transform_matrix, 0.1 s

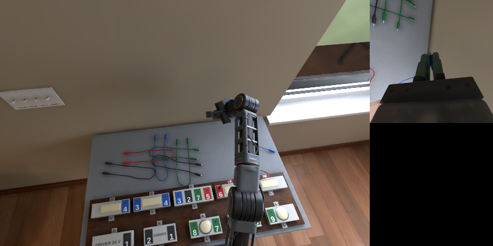R 681 -84 280, 44 34 -83, 80 28 54, 11. Base. Camera 190 156 1003, 54 -11 -84, -16 -99 2
matrix: -0.420 0.795 0.437 0.681 0.895 0.283 0.345 -0.084 0.150 0.536 -0.831 0.280; gripper: 0.011
base: 0.000 0.000 0.000

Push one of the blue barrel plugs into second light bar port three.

matrix: -0.392 0.680 0.620 0.694 0.919 0.321 0.230 -0.082 -0.043 0.660 -0.750 0.346; gripper: 0.000
